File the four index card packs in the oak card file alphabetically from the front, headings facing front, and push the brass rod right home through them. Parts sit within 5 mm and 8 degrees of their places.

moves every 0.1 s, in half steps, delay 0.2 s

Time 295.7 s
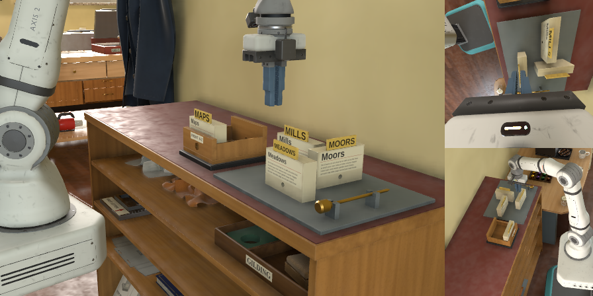C516 R524550492500600500588500548011e435461483

R513534473
R505514488
hold
hold
hold
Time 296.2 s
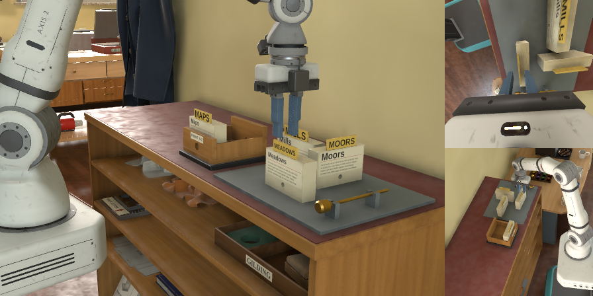C516 R529561483500600500588500547024e444463481

hold
R500514502
R500530502500500500496
R500538502
R500534500498500502500
R498522500
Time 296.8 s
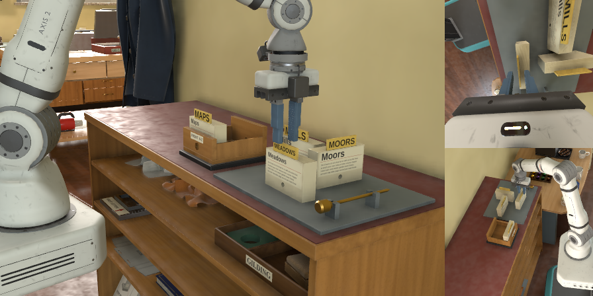C516 R529565483500600500588500547024e445464481

R500508500500500500500
hold
hold
hold
hold
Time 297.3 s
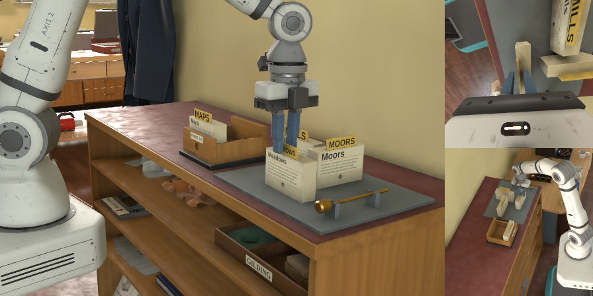C516 R529568483499600499588501547020e447465481

R500500500500500500480
hold
hold
hold
hold
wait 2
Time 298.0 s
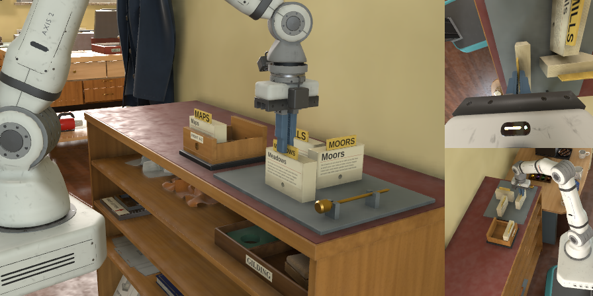C516 R529568483499600499588501547004e447465481

hold
R500490500
R498474500
R496446504
R491416512
R482402533
R467406560
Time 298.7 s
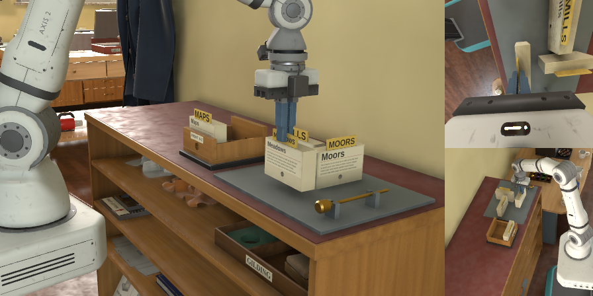C516 R528561484499600499588501547003e445464481

R454430586500498500500
R445460605502496500500
R441484613
R440496615502498500500
R440500615
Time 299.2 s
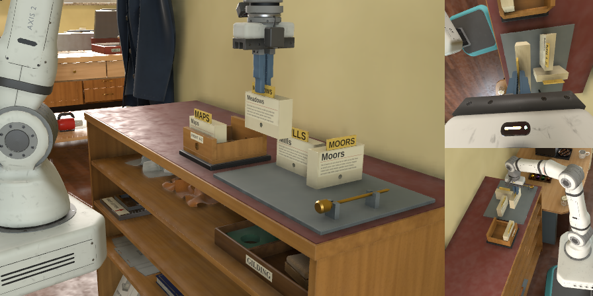C516 R518543504500600499587501549003e431460484

R438502615502498500500
R440500615
R441500611502498500500
R452500592
R465502566502498500500
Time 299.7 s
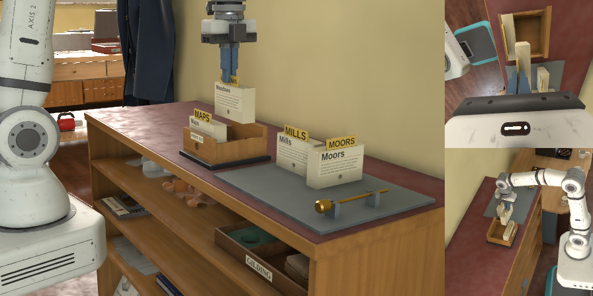C516 R501543537500600499586500550003e424459489

R480500537
R493500516
hold
hold
hold
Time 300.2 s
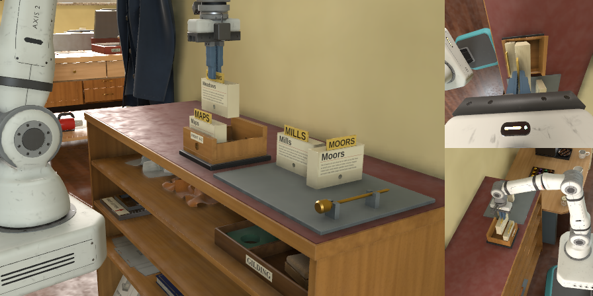C516 R496543547500600500586500551003e424459491

hold
R500516498
R498534498
R498550498
R498554498
R498548498
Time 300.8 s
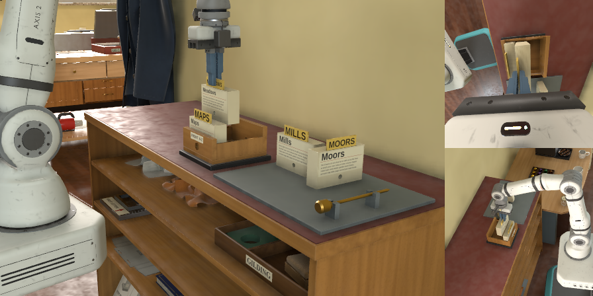C516 R496548546500600500586499551003e425459492

R498536498
R498532498
R498532498
R498534500
R498526500
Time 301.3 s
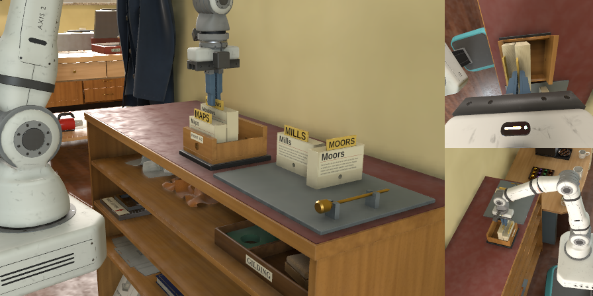C516 R495560546500600500586500551004e428460495

R498520500
R500514500
R500508500
hold
R500504500500498502500
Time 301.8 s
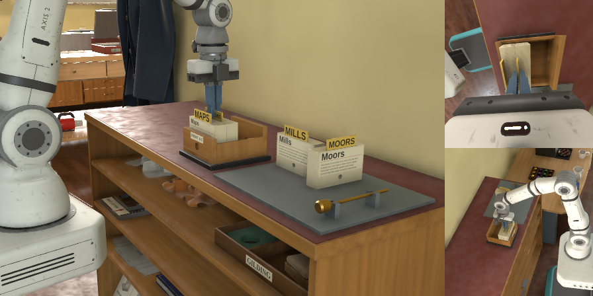C516 R495565546501600500586499551003e430461496

hold
hold
R500504500500500500520
hold
hold
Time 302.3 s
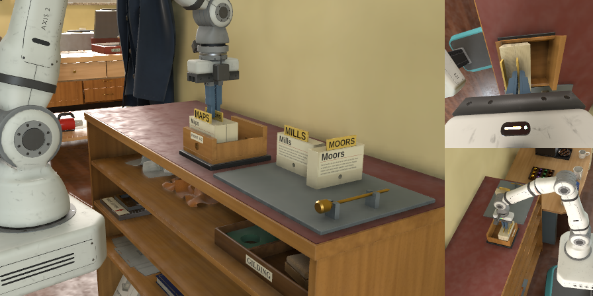C516 R495565546500600500586500551003e430461496

hold
hold
R500496500
R500482500
R504466496
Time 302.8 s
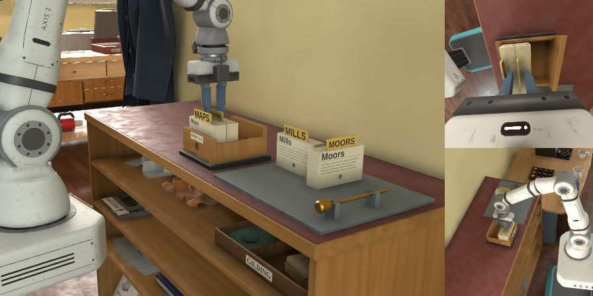C516 R495565546500600500586500551023e430461496

R525460481
R552462461
R581476442
R601492429
R608500423
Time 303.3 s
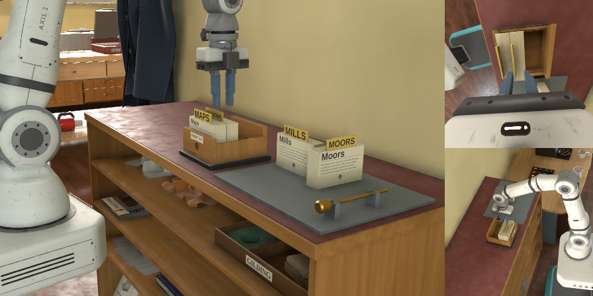C516 R505557538500600500586500551023e432461494

R608502423
R606504423
R599508429
R572516448
R543522470
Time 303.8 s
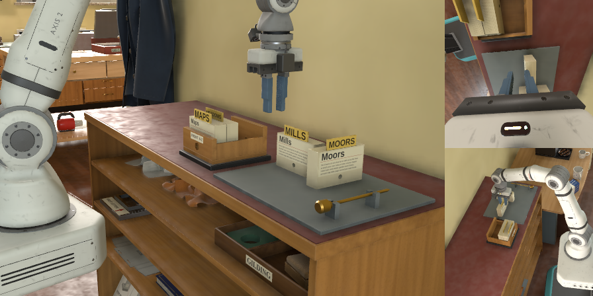C516 R530557520500600500586500551023e445465493

R517516487
hold
hold
hold
hold
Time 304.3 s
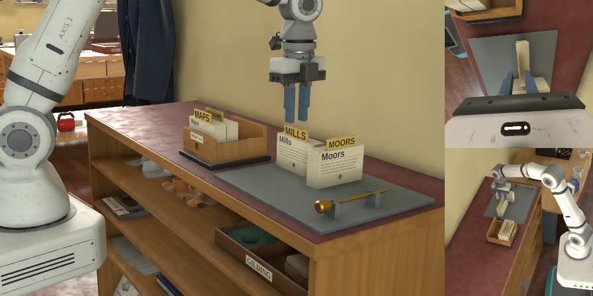C516 R538561514500600500586500551023e454468492

R500514502
R500530502500500500497
R500538502
R500534500
R500522500
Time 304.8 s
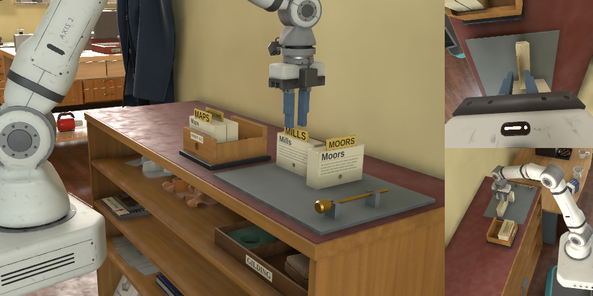C516 R538565515500600500586500551023e455469492

hold
hold
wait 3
R500498500500500500480
hold
hold
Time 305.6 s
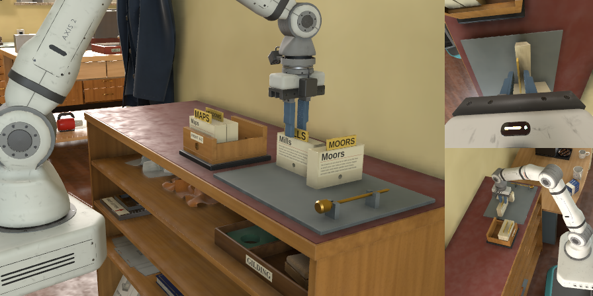C516 R538569515500600500586500551020e456470493

hold
hold
hold
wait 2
R498492500
R498480500
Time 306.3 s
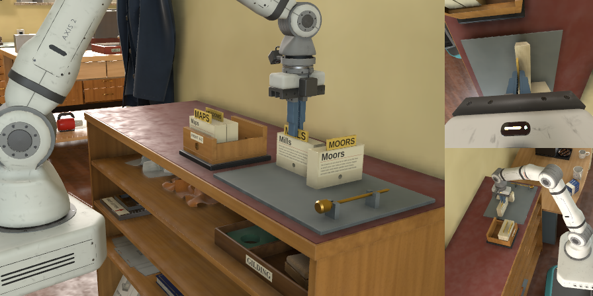C516 R538568515500600500586500551003e456470493

R496454502
R494426506
R479408519
R462406538
R443422557
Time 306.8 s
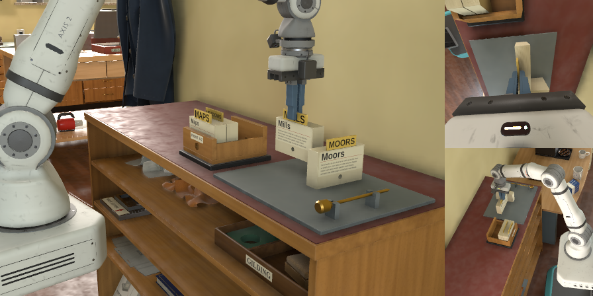C516 R536555517500600500586500551003e451467492

R427448572
R418474580
R416490584
R418498582
R420500578
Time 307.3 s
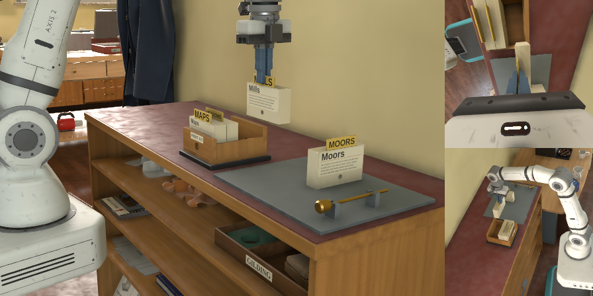C516 R520543533500600499586500551003e439463493

R433500565
R454498546
R475500525
hold
hold
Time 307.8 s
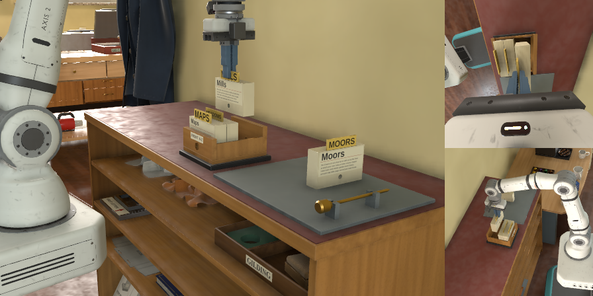C516 R504543550500600499586500551003e431461496

hold
R500498500
hold
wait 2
R498516500
R496534498
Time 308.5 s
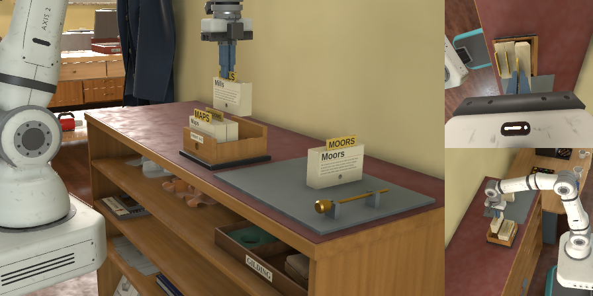C516 R503543550500600500586500551003e430461496

R496548498
R496554498
R496548498
R498536500
R498530498
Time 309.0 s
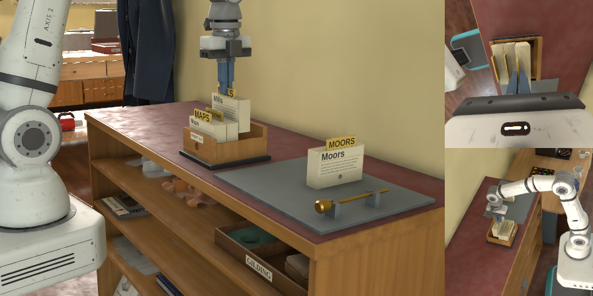C516 R502555550500600500586500551003e432462498

R498532498
R498532500
R498526500
R498520500
R498516500
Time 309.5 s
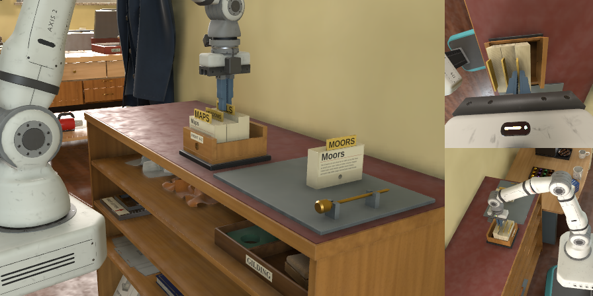C516 R502563550500600499586500551003e435463499

hold
hold
R500502500500500500520
hold
R500500500
hold
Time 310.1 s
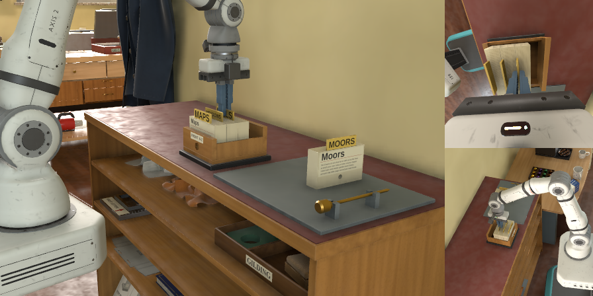C516 R501565550501600500586500551004e435463500

hold
R500496500
R500482500
R502466496500502500500
R517448481500516500500
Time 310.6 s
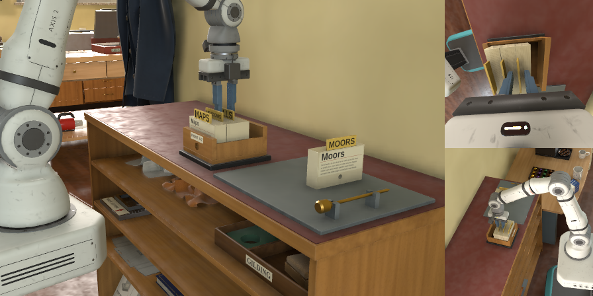C516 R501564550500600499586500551024e435463499

R540440462500532500500
R569458437500552500500
R588484418500570500500
R598500407500578500500
R598500405500578500500
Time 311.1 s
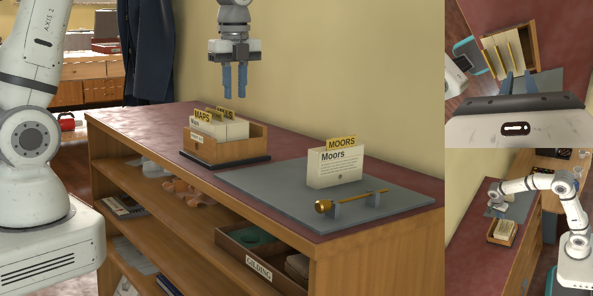C516 R512553540500600499597500525024e437462495

R596500407500578500500
R598500407500578500500
R598500407500578500500
R598502407500578498500
R594512411500574498500
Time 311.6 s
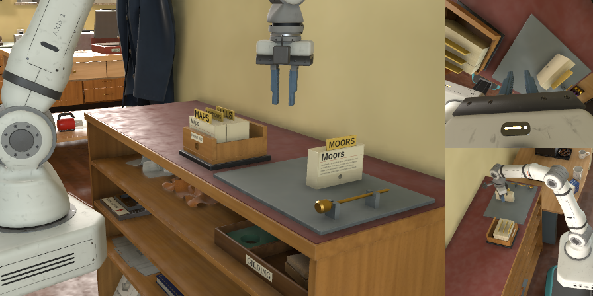C516 R535553518500600500592500462024e449466492

R584524420500566500500
R558534447500546500500
R529538475500524498500
R508524494
hold
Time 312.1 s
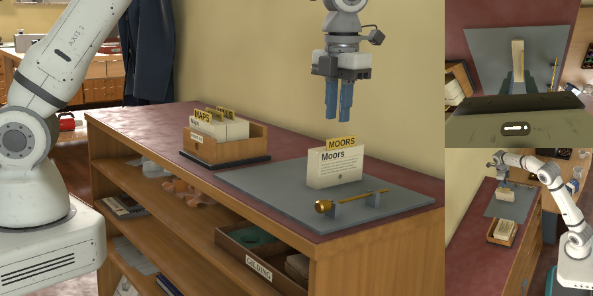C516 R557558496499600500554501416024e467476486

hold
hold
hold
hold
R500514500
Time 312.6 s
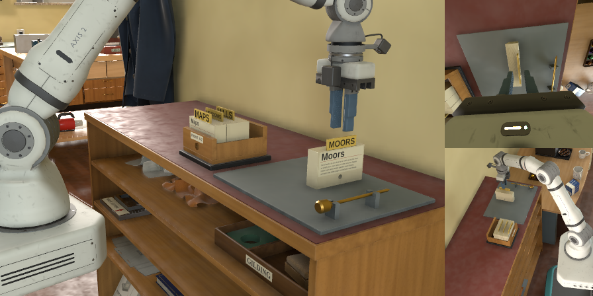C516 R558561496500600500551500414024e468476486

R500530500500500500497
R500538500
R500534500
R500520500
R500508500
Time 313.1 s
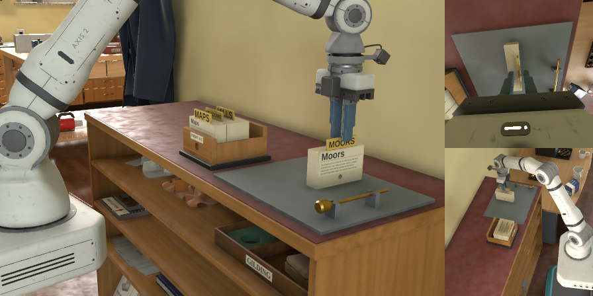C516 R558567496500600500551500414021e469477486

hold
hold
hold
hold
R500500500500500500479
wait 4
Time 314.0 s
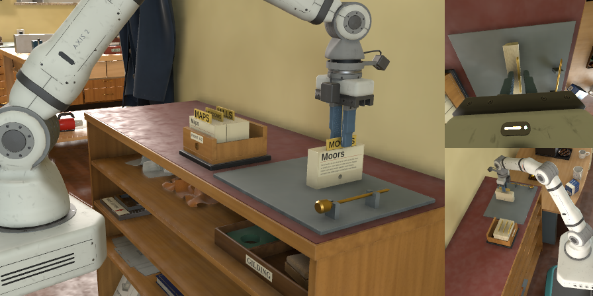C516 R558569496500600500551500414018e470478486

hold
hold
hold
R500488500
R498472500
R494442504500504500500
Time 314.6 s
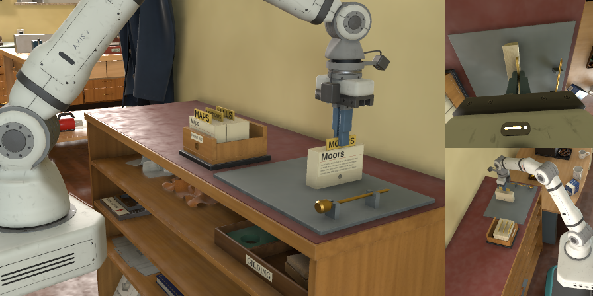C516 R558569496500600500551500414003e470478486

R487410513500510500500
R472396533500526500500
R451404558500544500500
R430432582500562500500
R416462594502574502500
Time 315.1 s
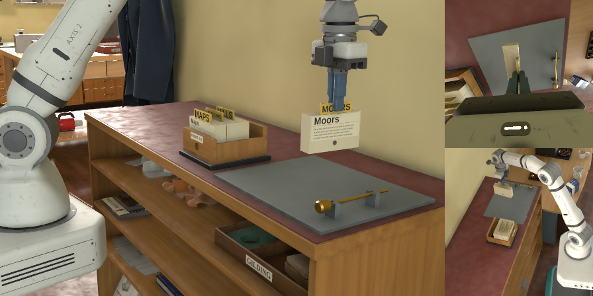C516 R552547503500600500534499406003e461472488

R413484600502578502500
R413496604502580502500
R411500606502582500500
R409500605502582500500
R411498602502580502500
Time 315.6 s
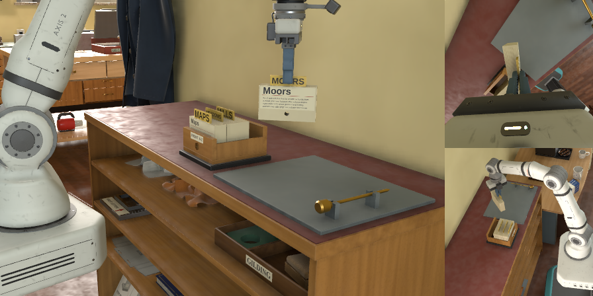C516 R532542526500600499472499404003e448466493

R415500600502578502500
R428500586502568502500
R447498561502548500500
R472500533502528500500
R489500513
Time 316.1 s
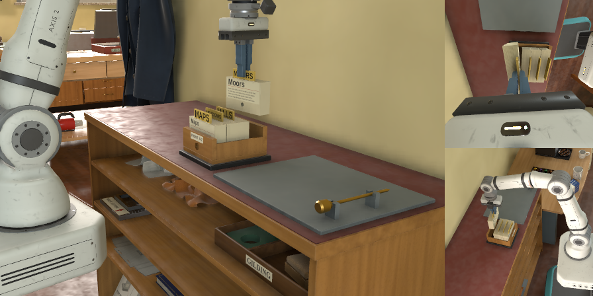C516 R511542551500600499419500442003e437463499

R498500504500504502500
hold
R502498500500500500500
R500498498
hold
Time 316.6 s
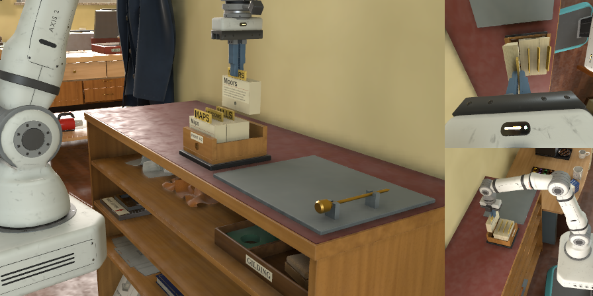C516 R509542554499600500414499449003e436463500

hold
hold
R500510498
R502522496
R502528496
R498526496
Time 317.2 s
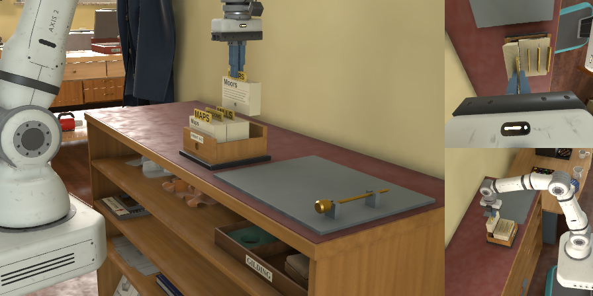C516 R509544554500600500414500449003e436463500

R498524498
R498522500
R500526500
R500528500
R500530500
